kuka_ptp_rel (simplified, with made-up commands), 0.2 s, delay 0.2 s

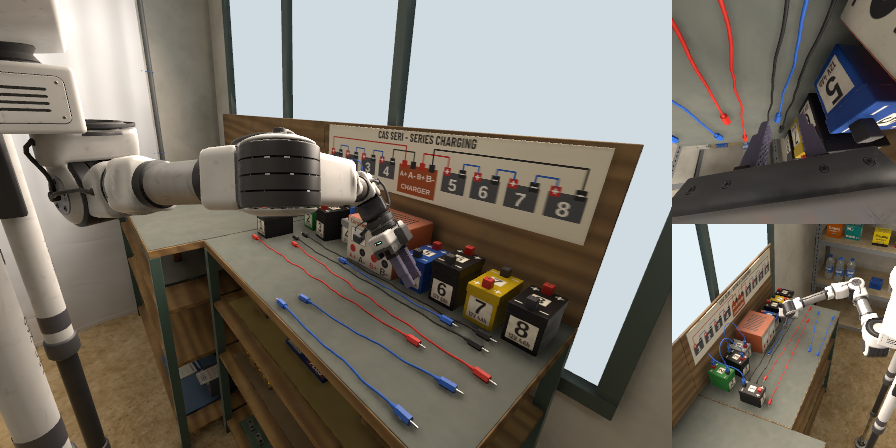R joints 68 101 -102 107 61 -87 -69, 758 -259 72, 23 -56 -80, 93 37 0, 37. Torso joints 657. Base. Camera 236 -636 410, 59 74 -33, 79 -61 4

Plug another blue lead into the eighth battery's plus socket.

PTP_REL {A1 0.59, A2 -0.27, A3 -1.04, A4 -0.23, A5 -2.53, A6 1.58, A7 -0.53}
